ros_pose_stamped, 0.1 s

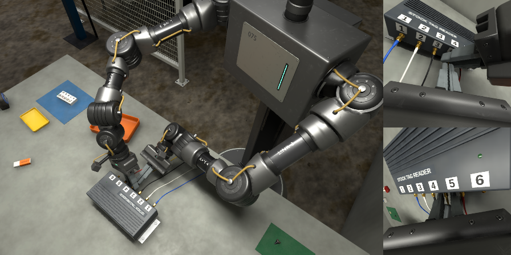R 613 -55 896, 4 50 -86, 25 -84 -48, 15. L 584 -58 898, 87 12 -48, 27 -93 26, 2. Base. Camera 668 384 1786, -34 -48 -81, -82 58 0
right_pose: {position: {x: 0.6126, y: -0.0549, z: 0.8957}, orientation: {x: -0.958, y: -0.115, z: -0.054, w: 0.257}}
right_gripper: {position: 0.0146}
left_pose: {position: {x: 0.5844, y: -0.0580, z: 0.8982}, orientation: {x: 0.840, y: 0.186, z: 0.508, w: 0.040}}
left_gripper: {position: 0.0015}
base: {forward: 0.0000, left: 0.0000, turn_left: 0.000}

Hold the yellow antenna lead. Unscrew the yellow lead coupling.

right_pose: {position: {x: 0.6139, y: -0.0546, z: 0.8971}, orientation: {x: -0.949, y: -0.111, z: -0.050, w: 0.290}}
right_gripper: {position: 0.0000}
left_pose: {position: {x: 0.5848, y: -0.0569, z: 0.8980}, orientation: {x: 0.840, y: 0.186, z: 0.508, w: 0.041}}
left_gripper: {position: 0.0003}
